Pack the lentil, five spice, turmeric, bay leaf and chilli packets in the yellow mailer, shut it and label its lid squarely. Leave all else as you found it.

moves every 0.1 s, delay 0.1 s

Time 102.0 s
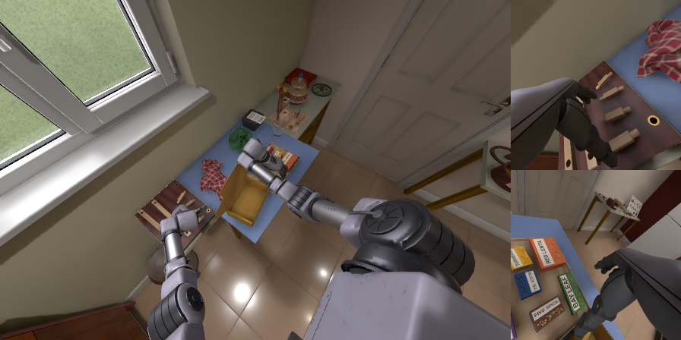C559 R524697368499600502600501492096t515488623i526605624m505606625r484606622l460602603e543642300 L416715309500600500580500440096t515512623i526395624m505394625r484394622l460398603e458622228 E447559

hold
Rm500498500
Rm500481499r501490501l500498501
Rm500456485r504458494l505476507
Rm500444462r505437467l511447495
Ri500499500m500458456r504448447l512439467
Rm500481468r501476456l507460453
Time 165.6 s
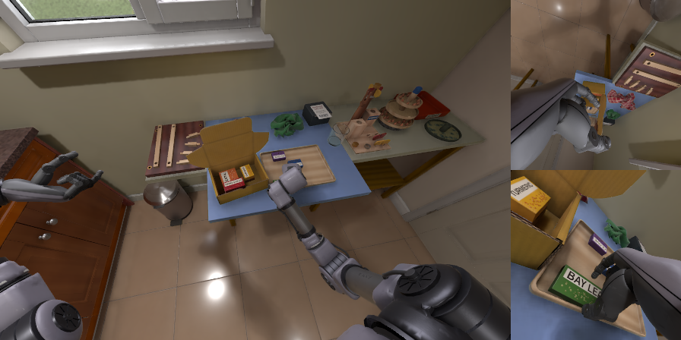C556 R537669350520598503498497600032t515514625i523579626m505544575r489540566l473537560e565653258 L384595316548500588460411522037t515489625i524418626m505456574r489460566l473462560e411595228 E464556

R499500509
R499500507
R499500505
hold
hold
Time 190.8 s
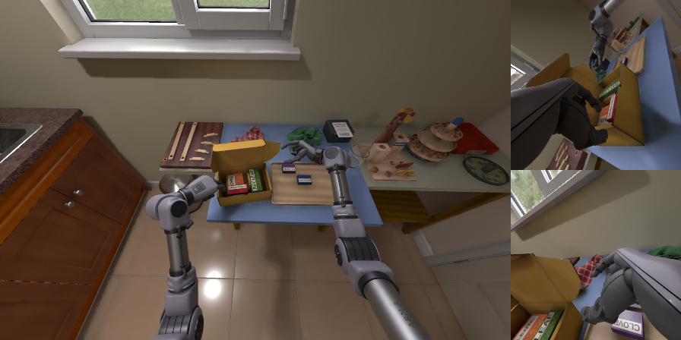C554 R534645376416554500495492600038t515510624i524583626m505544574r489540566l473537559e569628270 L461651332515589543424538447020t515478624i523430626m505457575r489460566l473462560e453648230 E494554

hold
hold
L500500501
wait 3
R498501500 L499504502t500499501i500503500
R496501500 L498509504500501500500t500496501i499506500
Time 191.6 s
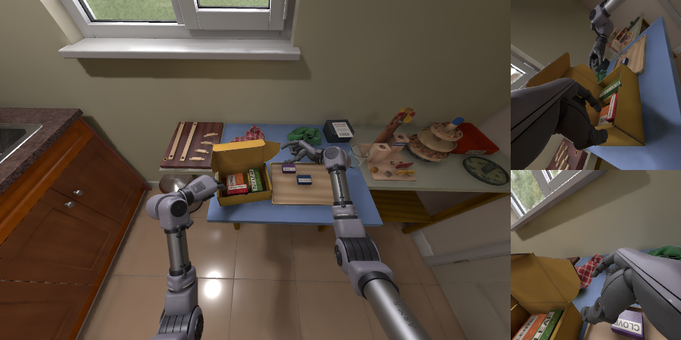C554 R534645376416554500495492600038t515510624i524583626m505544574r489540566l473537559e569628270 L461652333515589543424538447019t515478624i523430626m505457575r489460566l473462560e453648230 E494554

R494500499 L498513506t500495500
R492500498 L498515507t500494500i499506500
R491500497 L499513505t500494500i499506500
R491500497 L499510504i499506500
R492500497 Lt500495500i499507500
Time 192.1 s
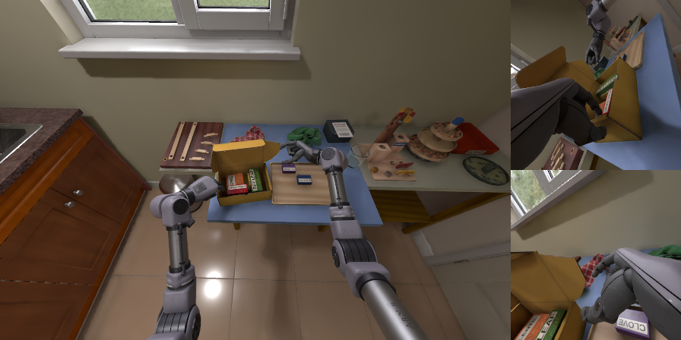C554 R530645375416554500495492600038t515510624i524583626m505544574r489540566l473537559e566629269 L460658335515589543424538448008t515471625i522439626m505457575r489460566l473462560e451648230 E494554

R492500497 Lt500494500i499507500
R493500496 L500500500t500494500i499507500
R494500495 Lt500498499i499506499
R497500494 Lt500493497i499509496m500500499r500500499l500500499
R499500494 L500502500t501487495i499514493m500500497r500500497l500500497
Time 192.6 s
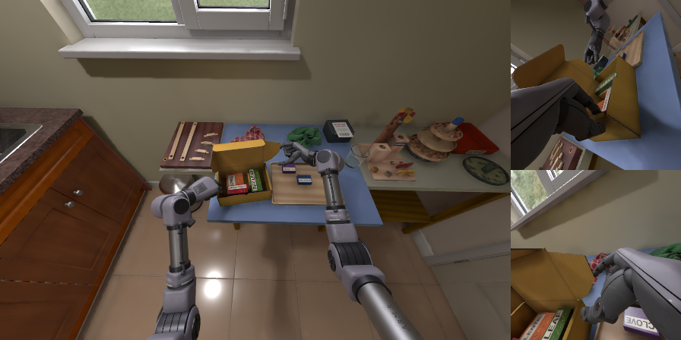C554 R527645373416554500495492600038t515510624i524583626m505544574r489540566l473537559e565632267 L460659336515589543424539448001t515467625i521445627m505457575r489460566l473462560e451648230 E494554

R500500496 L500508499t502485495i499514493
R500500496 L500514497m500500497r500500497
R501500495 L500520496i499515494m500500497r500500497l500500498
R502500492 L501524496t504488496i499518492m500500497r500500497l500500498
R502501489 L501522497t504489497i499518492m500500497r500500497l500500498
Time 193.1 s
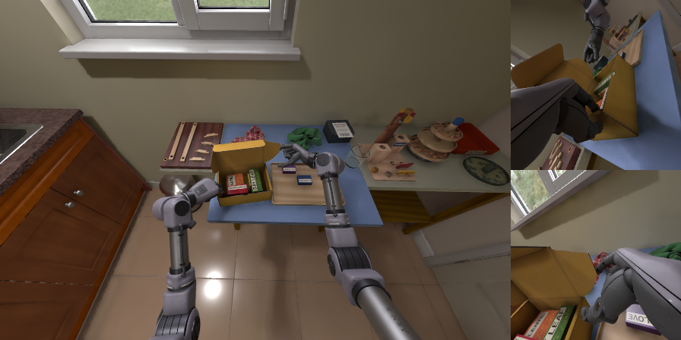C554 R527645370416554500495492600039t515510624i524583626m505544574r489540566l473537559e565634264 L460662335515588544424539448000t512460622i521444626m505456570r489460562l473462556e451649228 E494554

R502501486 L502516497t505491498m500500497r500500497l500500498
R501502483499499500500 Lm500500497l500499498
R500502482 Lm500500497r500499497l500499498
R498502482499499500500i500498500
R495503480499498500500i500497500 Lm500500497l500499498
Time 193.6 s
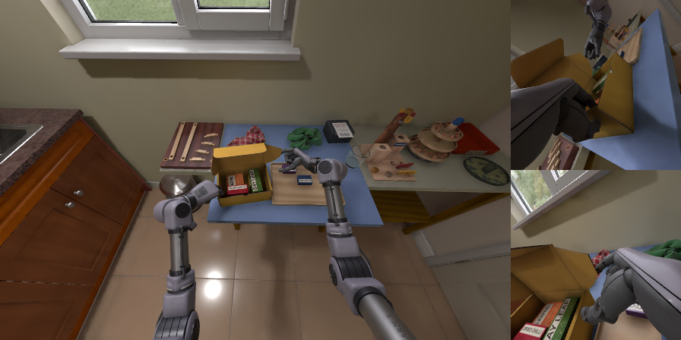C554 R527645362416554499495493600040t515510624i524585625m505544574r489540566l473537559e567639258 L460663335515588545424540448000t510458621i521443626m505456565r488459557l473461553e451650227 E494554

R492503480 Lm500499498r500499499
R488502481498498500500i500496500
R483501483498497500500
R479500486
R477499490
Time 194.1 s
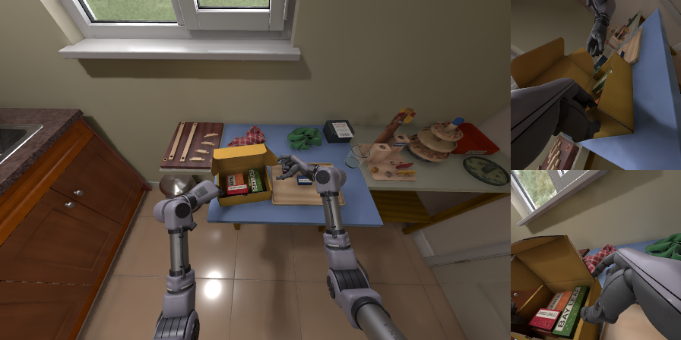C554 R520646354416554496492495600038t515510624i524581625m505544574r489540566l473537559e562643252 L460663335515588545424540448000t510458621i521443626m505455563r488458556l472461551e451650227 E494554

R475498493
R474497497500500500500
R475498500501501500500
R476499504502502500500i500500501
R480500506502502500500
